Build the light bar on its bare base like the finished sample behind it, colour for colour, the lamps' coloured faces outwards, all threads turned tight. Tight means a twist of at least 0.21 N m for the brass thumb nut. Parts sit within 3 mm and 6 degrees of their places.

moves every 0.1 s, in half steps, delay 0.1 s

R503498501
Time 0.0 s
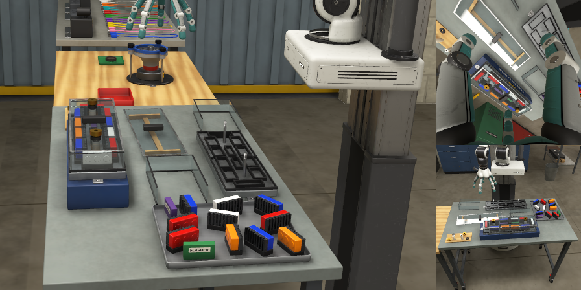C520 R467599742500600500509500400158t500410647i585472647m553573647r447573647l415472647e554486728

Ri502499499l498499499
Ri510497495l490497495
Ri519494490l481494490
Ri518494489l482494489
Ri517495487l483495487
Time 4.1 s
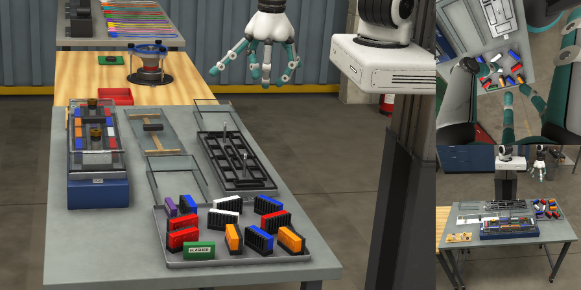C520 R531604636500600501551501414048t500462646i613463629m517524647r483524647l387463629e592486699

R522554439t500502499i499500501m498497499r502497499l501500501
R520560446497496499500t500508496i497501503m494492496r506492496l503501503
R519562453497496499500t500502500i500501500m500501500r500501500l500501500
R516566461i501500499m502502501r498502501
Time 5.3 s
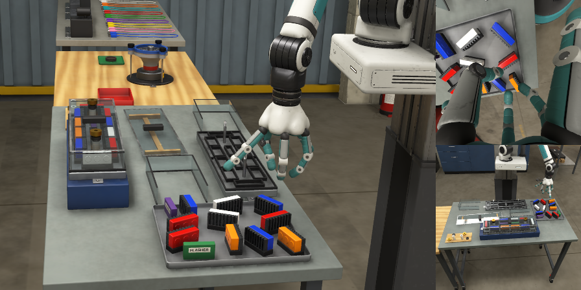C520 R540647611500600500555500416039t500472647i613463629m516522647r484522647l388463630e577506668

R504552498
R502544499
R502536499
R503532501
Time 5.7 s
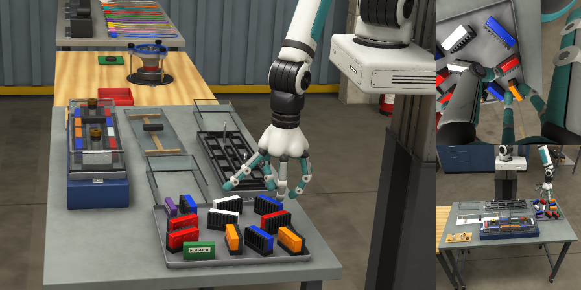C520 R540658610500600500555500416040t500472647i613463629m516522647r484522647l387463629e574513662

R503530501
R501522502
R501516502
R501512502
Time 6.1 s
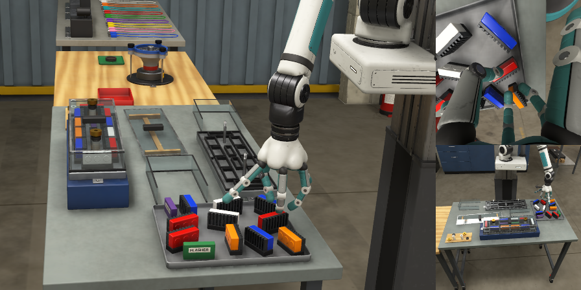C520 R540664610500600500555500416040t500472647i613463629m516522647r484522647l387463629e572517659

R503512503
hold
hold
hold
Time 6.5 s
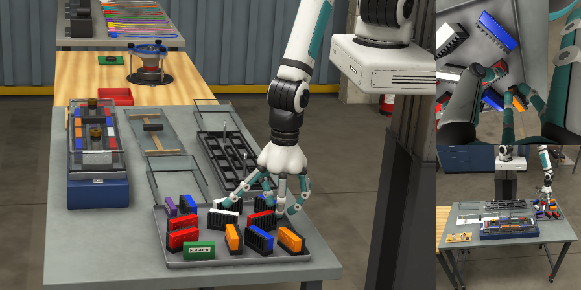C520 R540667610500600500555500416040t500472647i613463629m516522647r484522647l387463629e571519658

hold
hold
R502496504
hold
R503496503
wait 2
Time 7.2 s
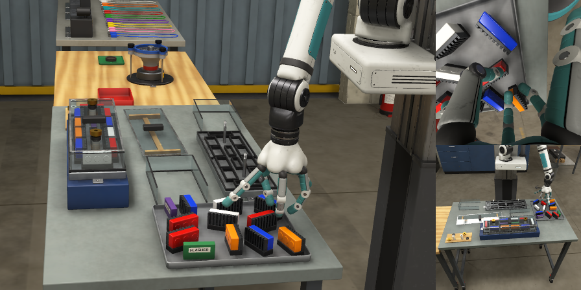C520 R540666610500600500555500416040t500472647i613463629m516522647r484522647l387463629e572519658

R496482502500498500500
R488470503
R468480502500498500500
R455498502500496500500
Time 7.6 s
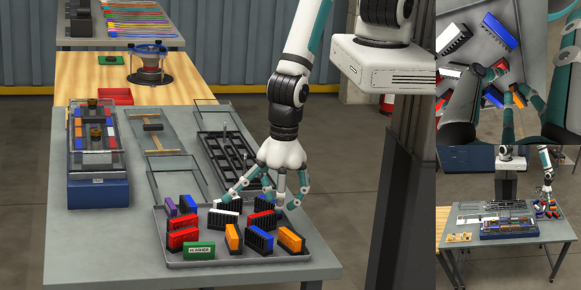C520 R539663610500600500556500417040t500472647i613463629m516522647r484522647l387463629e572517660

R466514501
R487522501
R501516502
R503504503
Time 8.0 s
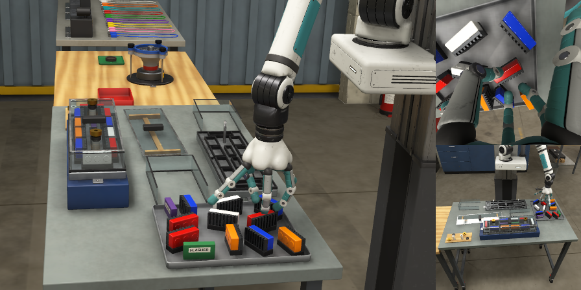C520 R532666610500600500557500418040t500472647i613463629m516522647r484522647l387463629e568521659

hold
hold
R501514502500502500500
R501528502t500502500m499498500r501498500
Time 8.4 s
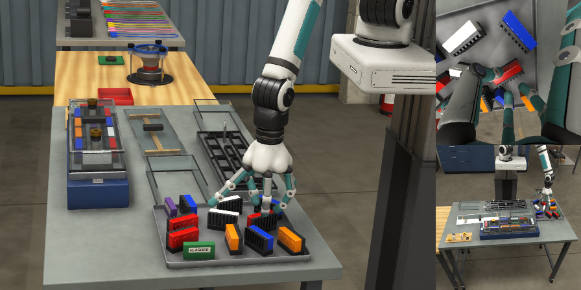C520 R532666610500600500557500418040t500472647i613463629m516522647r484522647l387463629e568521659

R501532502500502500500t500506500m497495500r503495500
R501526502t500509500m495493500r505493500
R501514502t500506500m496495500r504495500
Rm496495499r504495499
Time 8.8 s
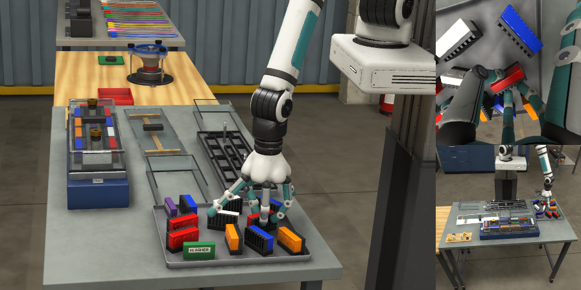C520 R532673610500600500556500417030t500478647i613463629m514519647r486519647l387463629e566526657

Rt500507496i499500501m497495497r503495497l501500501
Rt500514493i496501503m494490494r506491494l504501504
Rt500519489i493502506m491487491r508487491l507502506
Rt500518490i494502505m492487492l507503506
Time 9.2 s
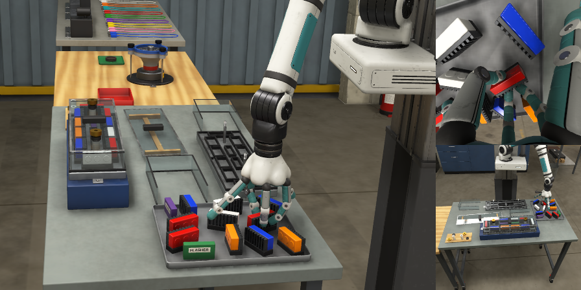C520 R532674610500600500556500417025t500480647i610464632m512517647r489517647l389464631e566526657

Rt500518490i494502505m492487492r507487492l506502505
R502494504i494502505l506502505
R501482502i494502505m493486492l506502505
R501464502i494502504
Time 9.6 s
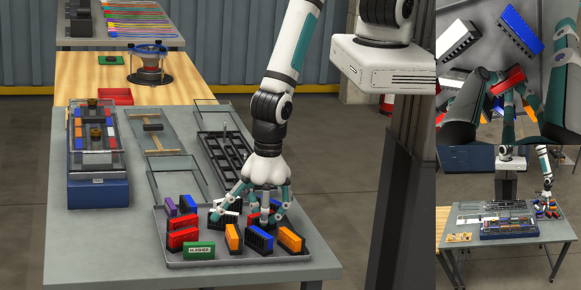C520 R532673610500600500556500417024t500480647i603466638m511517646r489516646l397466638e566526657

R502440506i497501502
R500420515
R497406538i497501502m494486492r506486493
R492400562497500499500
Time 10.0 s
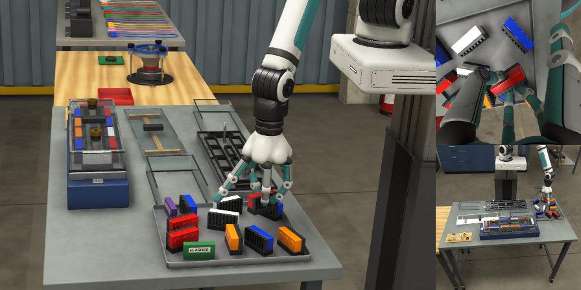C520 R532659612500600500556500417024t500480647i599468640m511516646r489516646l400468640e569518662

R488410590
R485426608497500499500
R483446620498502496500
R484460626498504496500
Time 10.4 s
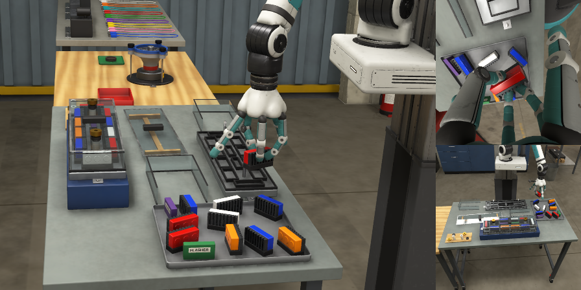C520 R529642632501600497556497417024t500480647i596469642m511516646r489516646l401468640e573501678

R484472631498506496500
R483480633497508499500
R482488636497510499500
R482492636498510496500m495486493r505486493
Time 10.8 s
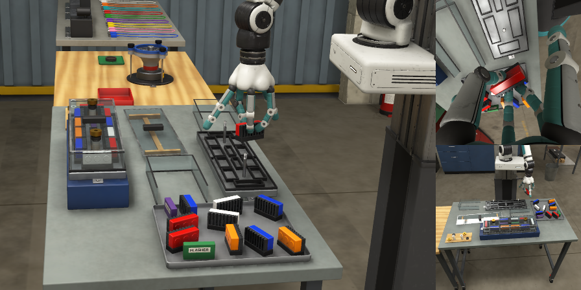C520 R525636660503600495551494414024t500480647i596469642m511516646r489516646l401468640e575493695

R481496634498512496500
R481498634499514498500
R482500636501516497500
R482504636500518496500
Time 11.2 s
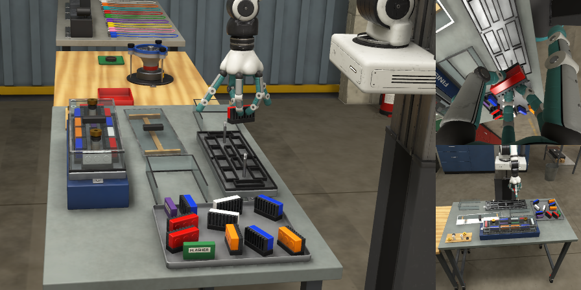C520 R520636689505600492543491410024t500480647i596469642m511516646r489516646l401468640e575490708

R482508636498518496500
R482512636498518496500m495485492r504485492
R481520634500516496500
R480528632500516496500
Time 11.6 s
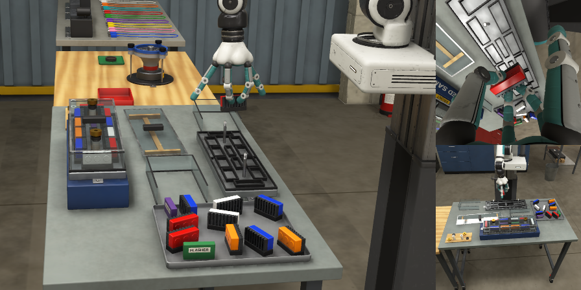C520 R516638717507599489530488405024t500480647i596469642m511516646r489516646l401468640e571491720

R480540628501514497500
R483552620501512497500
R488566599499510498500
R491574576499506498500
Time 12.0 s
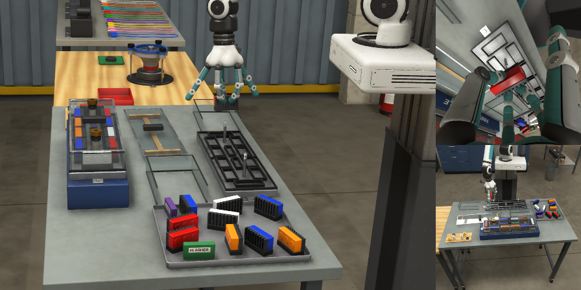C520 R512649745508599487520486403024t500480647i596469642m511516646r488516646l401468640e558501736

R494574546502504499500
R495564524m496485493r504485493
R499548509
R502532504
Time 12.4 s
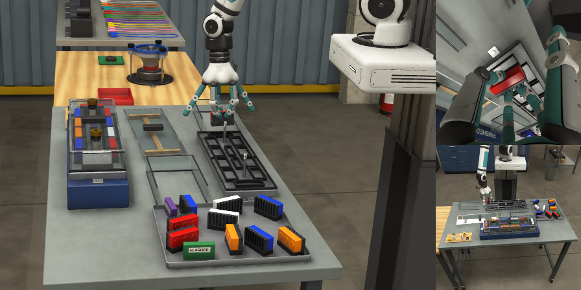C520 R511662752509599487518486403024t500480647i596469643m511516646r488516646l401468640e551509742

R503514501
R503504501
hold
hold
hold
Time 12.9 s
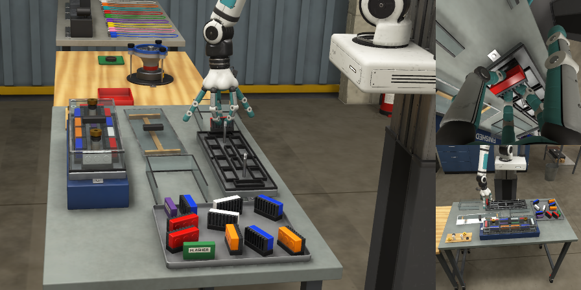C520 R511665752509599488518486403024t500480647i596469643m511516646r488516646l401468640e549512743

Rt500519489m497485492r503485492
R501498497
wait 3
R502500499
R499506498500498500500
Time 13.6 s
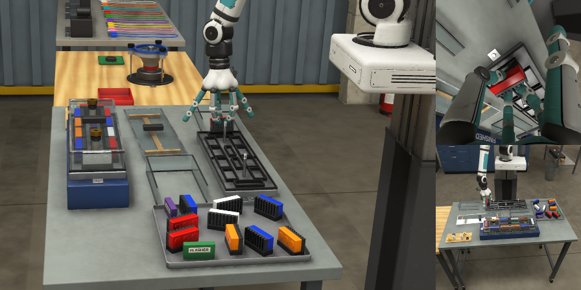C520 R511665752509599488518486403024t500479647i596469643m511515646r488515646l401468640e548512743

R499508498
R498506501501498502500m498485493r502486493
R496504506
R497504503503500503500
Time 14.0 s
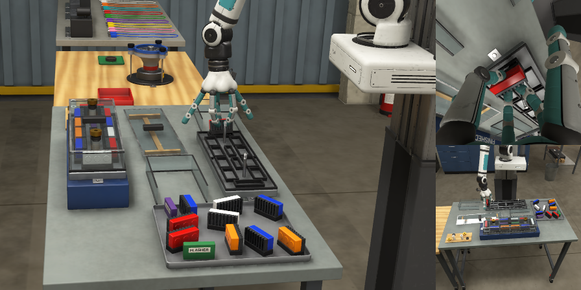C520 R510667752508599488519487403024t500479647i596469643m512515646r488515646l401468640e547514744

R502504499511500506500
R505504496517500510500
R506504493516500513500
R506506493513500510500
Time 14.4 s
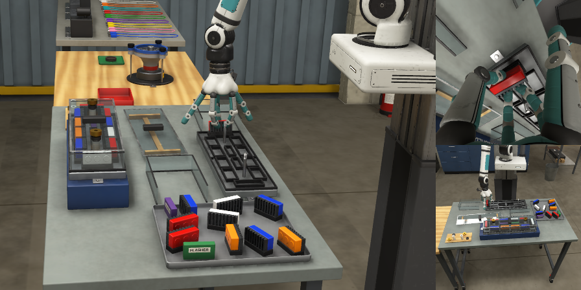C520 R510668752505600495520494402024t500479647i596469643m512516646r488515646l401468640e547513741

R505506496
R503506497
hold
hold
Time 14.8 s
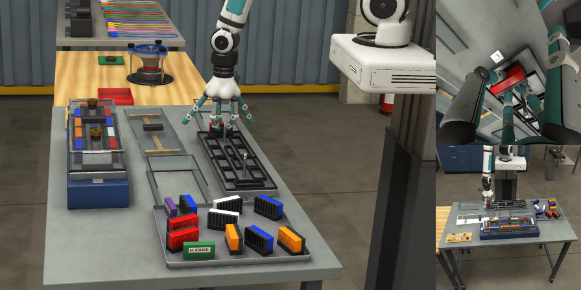C520 R511670751500600501520500402024t500479647i596469643m512515646r488515646l401468640e547512739

Rt500518490m496489495r504489495
Rt500508496m499494498r501494498
R504500500t500499500m500499500r499500500
Rm501500500
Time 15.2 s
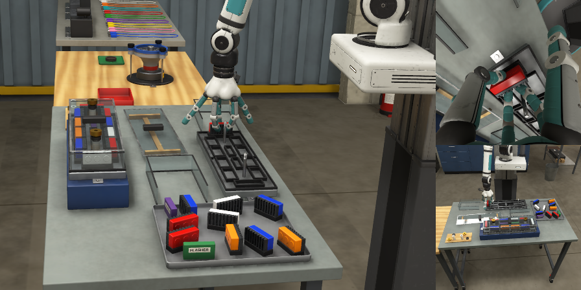C520 R511670751500600501520501402024t500479647i596469643m512516647r488516646l401468640e547512739

R503500501r499500500
Rt500500499m501500500r499500500
Rt500498499m502501499r498501499
R503496501t500495499i503499498m504504499r496504499l498499498
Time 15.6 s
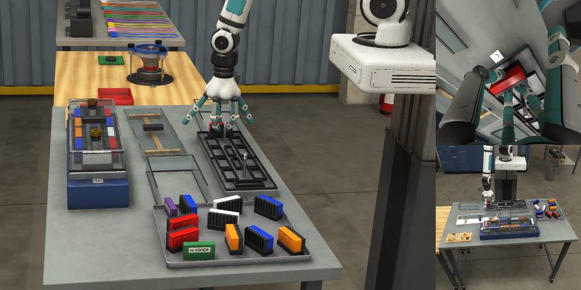C520 R511670751500600500520500402028t500477647i596469643m512517647r487517646l401468640e547512739

R502482499i509497494m505505500r496505500l493498495
R501464497t500498501i509497493m502503501r498503501l490497492
R501442493501504502500t500500501i508498494l491497493
R502422484501508502500t500501500i510497492l492497493
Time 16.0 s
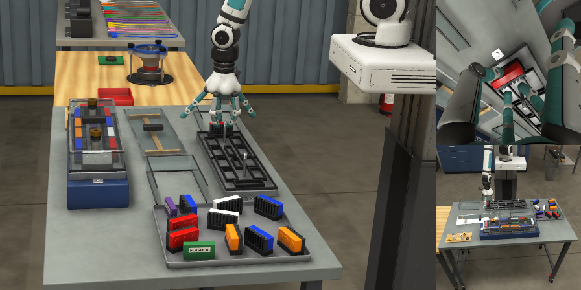C520 R511665750500600500519500402038t500473647i603466637m516521647r484521646l393465635e549510738

R500406459500518500500t500504500m497496500r503497500
R497400432499530498500t500505500
R497410406500542500500t500505498i503499497m497497498r503497498l499500499
R496426389498552501500t500502500i502499498m499499500r501499500
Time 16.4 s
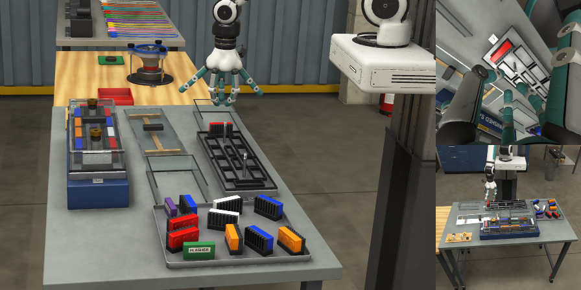C520 R510645740500600501502501400030t500477647i611464631m514518647r486519646l387463629e562497730

R495444376497556499500t500503499m498498499r501499499
R494458372497558499500t500507497i500501500m496495498r503496498l503501502
R494468368498560501500t500500501i502500498m500500501r501499500l500500499
R493476366498562501500t500497501m501501501r500501501l499500499
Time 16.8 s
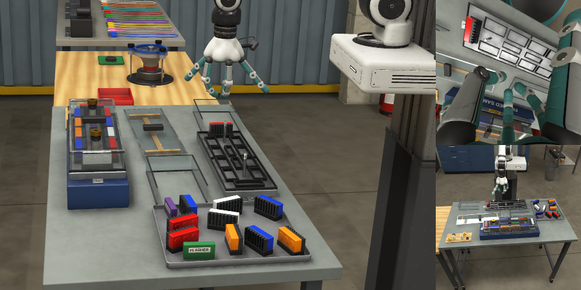C520 R509633713500600501461501408021t500483645i610464632m511515645r488516645l389464631e572491718

R492484364497564499500t500496502
R494490363496566500500m501501500
R492492364496568502500
R495496365498568501500
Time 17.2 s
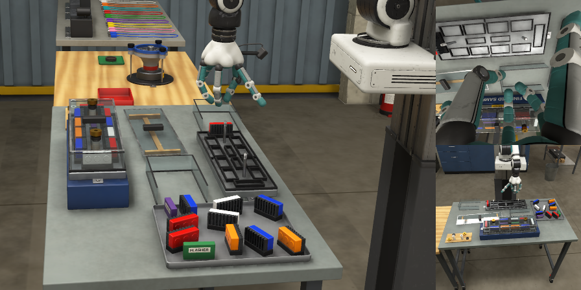C520 R507630683500600501423501437027t500478647i610465632m512517646r488517646l387464629e572491707

R494500363498570501500
R494502363497572499500
R492502364496574500500
R492504364496576502500
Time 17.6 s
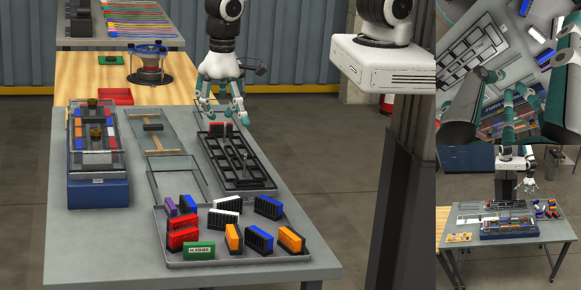C520 R506630654500600501401501485027t500478647i610465632m512517646r488518646l387464629e569496694

R493508366498578501500
R493512366498578501500
R494516368498578501500
R495522370498580501500
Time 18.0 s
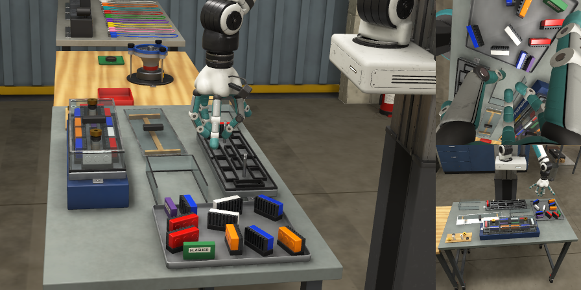C520 R504632621500600501412500548027t500478647i610465632m512517646r488518646l387464629e564508676

R494532372496580502500
R493542377496578502500
R494556383498576501500
R495570391498570501500
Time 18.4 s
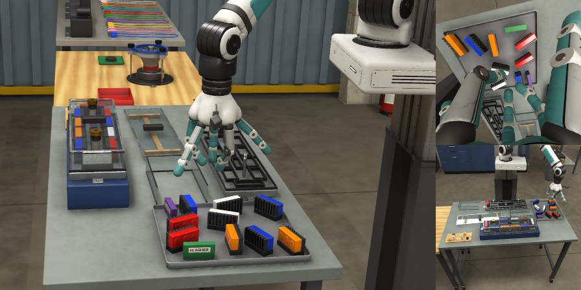C520 R503640597500600501447499585027t500478647i610465632m512517646r488518646l387464629e561521664

R497582412496556502500
R498588438496540502500
R499582466498526501500
R500570485498514501500
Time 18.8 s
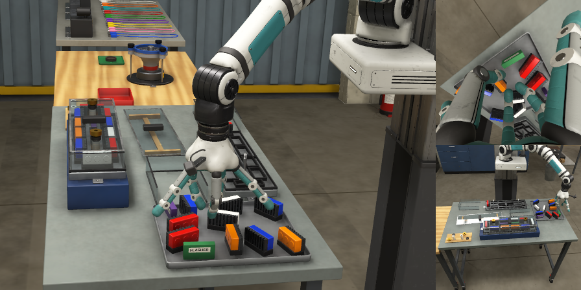C520 R502657579500600501482499598027t500478647i610465632m512517646r488518646l387464629e558546652

R500550496
R501534502
R502516504
hold
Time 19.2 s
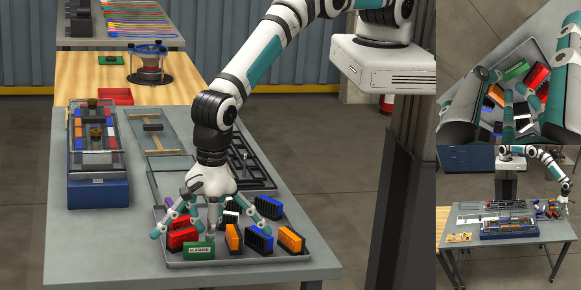C520 R502667578500600500486500599027t500478647i610465632m512517646r488518646l387464629e557557650

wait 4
R502496504
R502496506
hold
hold
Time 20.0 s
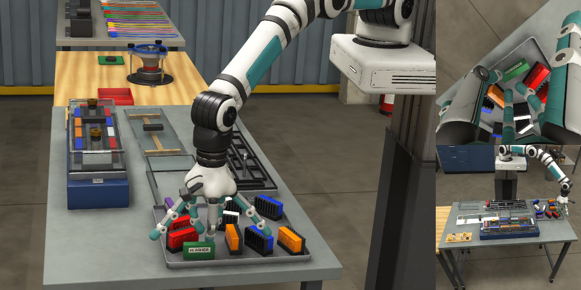C520 R502667578500600500486500599027t500478647i610465632m512517646r488518646l387464629e557557650

hold
R502514504
R500528504500502500500t500502500m499499500r500499501
R500532504t500505500m497496500r502497501
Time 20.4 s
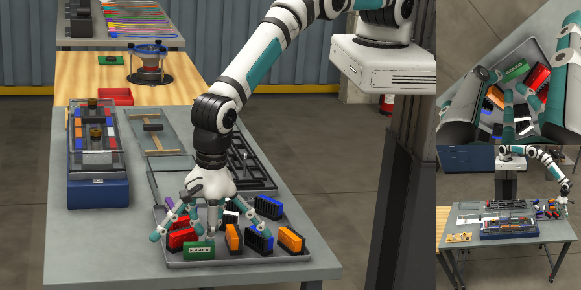C520 R502670578500600500486500599027t500478647i610465632m512517646r488518646l387464629e557557650

R501524502t500505500r502496500
R503512501t500505500m497496500r503495500
R503502503t500505500m497496500r503495500
Rt500505500m497496500r503496500
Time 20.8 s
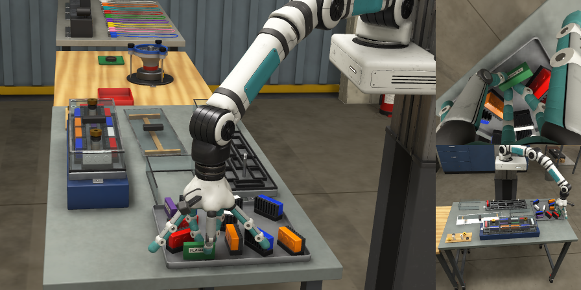C520 R502675578500600500487500599017t500484647i610465632m509513647r490514647l387464629e557562649

Rt500500499m500499500
Rt500507495i502499498m497495496r504495496l502500502
Rt500514492i499500501m493490493r507490493l505501504
Rt500519489i495501504m491487491r509487491l506502505
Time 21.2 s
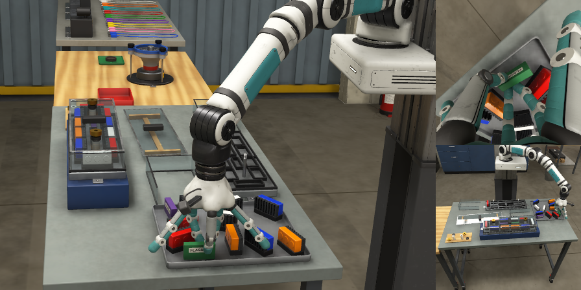C520 R502675578500600500487500599012t500485646i610464632m508511646r492512647l388464630e557562649

R501494502t500517490i493502505m492488492l506502505
R501480502i493502505r507487491l506502505
R502462504i494502504l506502505
R504440509500496500500i494502504l506502504
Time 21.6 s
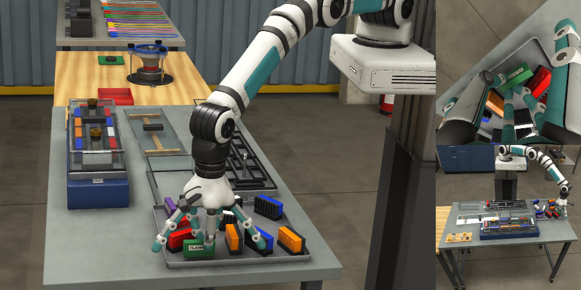C520 R502672578500600500487500599011t500487646i603467638m507511646r493511646l396466636e557561649

R506422519500492500500i494502504l506502504
R509412546499480498500i493502504m493487492l506502504
R512412573498468496500i494502503l507502504
R514424600498456496500i495502503l506502504
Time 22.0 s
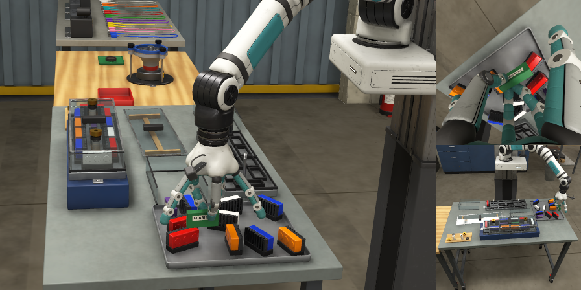C520 R503656585501600500476501597011t500487646i595469642m507511646r493511646l403468641e558545653

R518442620500446494500i495502502r506487492l505502502
R520460630500442494500
R519474633498442494500
R520484635497442493500m494487492l502501501
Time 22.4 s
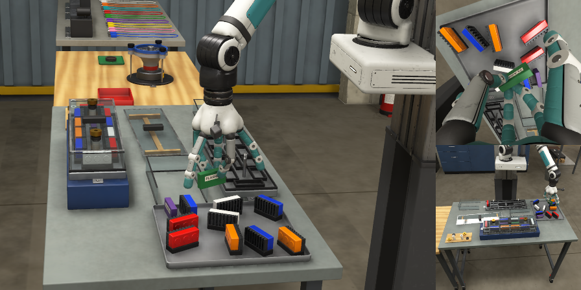C520 R506645610505600499441504580011t500487646i589471645m507511646r492511646l409471644e560521666

R521490637497444493500
R520494635497446493500
R520496635495446493500
R520500635496448495500
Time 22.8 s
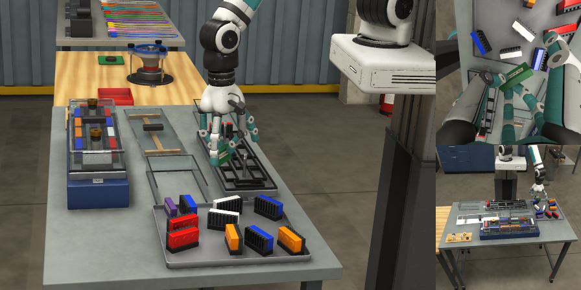C520 R511644639510599498414510549011t500487646i589471645m507511646r492511646l411471645e561508680

R521502637496450495500
R520508635495452493500
R520514635495456493500
R519524631495458493500
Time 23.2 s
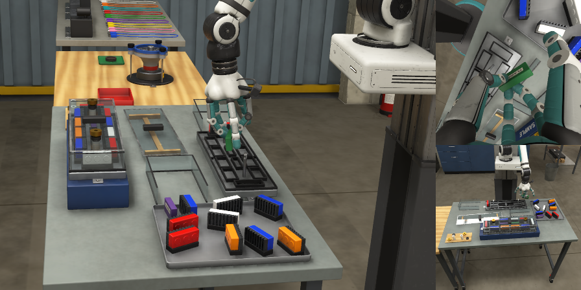C520 R515645668515599498402515514011t500487646i589471645m507511646r492511646l411471645e561501694

R519532627494462496500
R518546610494468496500
R514558590497474497500m495486492r505487492
R509564561499482498500
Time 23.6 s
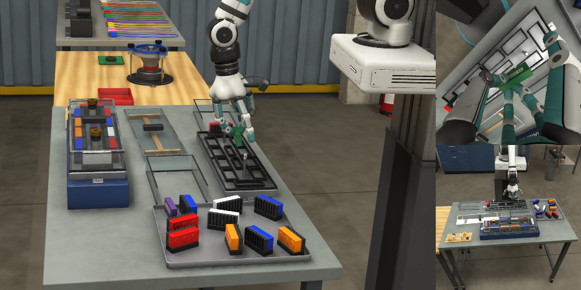C520 R518653693519598497402518488011t500487646i589471645m507511646r492511646l411471645e556502705

R507560536499490498500
R503548518
R501532508
R501516502
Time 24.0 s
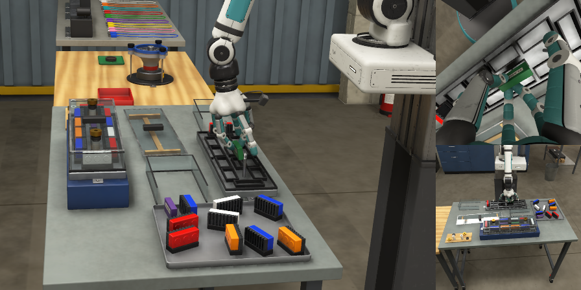C520 R519665700520598498404520481011t500487646i589471645m508511646r492511646l411471645e547510708

R503504501
hold
hold
Rr504486492
R501500502497500497500
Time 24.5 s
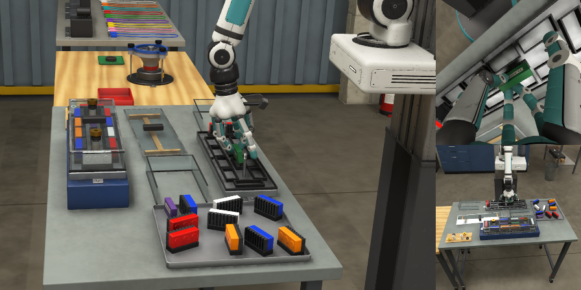C520 R519667700520598498404519481011t500487646i589471645m508511646r492511646l411471645e546511708

R501502502492500497500
R501504502492500497500
R501506502
R497506503
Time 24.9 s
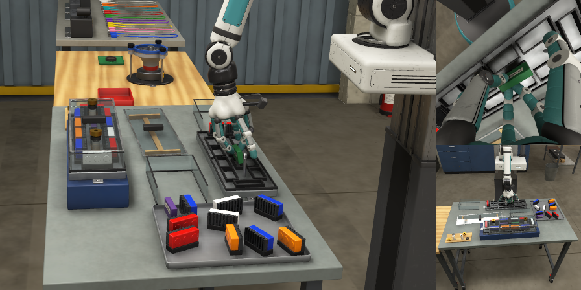C520 R519668700522597494404521481011t500487646i589471645m507511646r492511646l411471645e544512709

R493502505
R496500506500500506500
R506500504501500519500
R512502502503500527500
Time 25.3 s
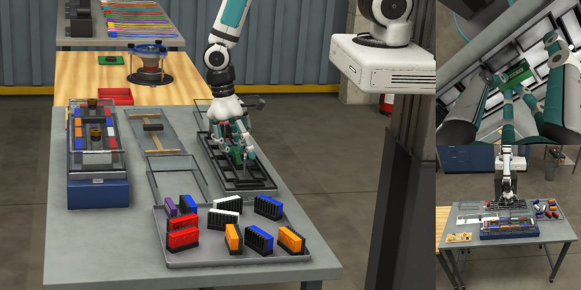C520 R518669701521598494404519480011t500486646i589471645m507511646r492511646l411471645e544513710

R513502501503500527500m496486492
R511504500501500519500
R506508500
R504508500
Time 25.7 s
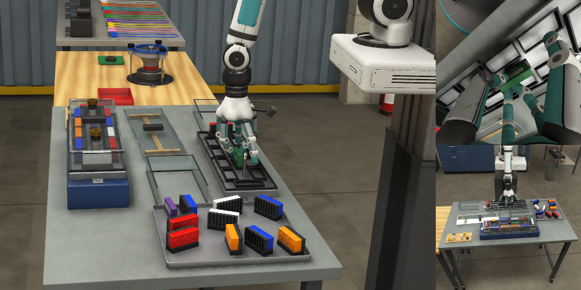C520 R520670700504600496402503481011t500486646i589471645m507511646r492511646l411471645e547510708

R504502500501500502500
hold
hold
hold
